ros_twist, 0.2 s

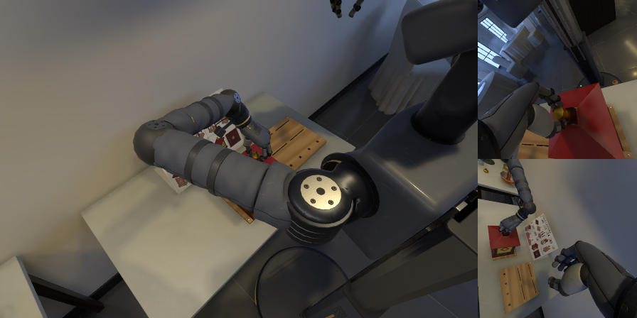R 482 -251 1458, 0 0 -100, 57 82 0, 20, tips 15 30 124, 21 64 126, 4 65 125, -12 65 121, -27 67 109. L 406 95 1091, 1 -1 -100, 83 55 0, 23, tips 15 -27 124, 24 -65 125, 7 -65 126, -10 -43 56, -22 -41 51. Base. Camera -34 435 1795, 52 -32 -79, -53 -85 0

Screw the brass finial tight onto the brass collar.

right_twist: {linear: {x: 0.000, y: 0.000, z: 0.000}, angular: {x: 0.00, y: 0.00, z: 0.00}}
right_gripper: {position: 0.020}
right_thumb: {thumb_x: 0.000, thumb_y: 0.000, thumb_z: 0.000}
right_index: {index_x: 0.000, index_y: 0.000, index_z: 0.000}
right_middle: {middle_x: 0.000, middle_y: 0.000, middle_z: 0.000}
right_ring: {ring_x: 0.000, ring_y: 0.000, ring_z: 0.000}
right_little: {little_x: 0.000, little_y: 0.000, little_z: 0.000}
left_twist: {linear: {x: 0.002, y: 0.001, z: -0.001}, angular: {x: 0.03, y: 0.02, z: -2.01}}
left_gripper: {position: 0.008}
left_thumb: {thumb_x: 0.000, thumb_y: 0.000, thumb_z: 0.000}
left_index: {index_x: 0.000, index_y: 0.000, index_z: 0.000}
left_middle: {middle_x: 0.000, middle_y: 0.000, middle_z: 0.000}
left_ring: {ring_x: 0.000, ring_y: 0.000, ring_z: 0.000}
left_little: {little_x: 0.000, little_y: 0.000, little_z: 0.000}
cmd_vel: {linear: {x: 0.000, y: 0.000}, angular: {z: 0.00}}
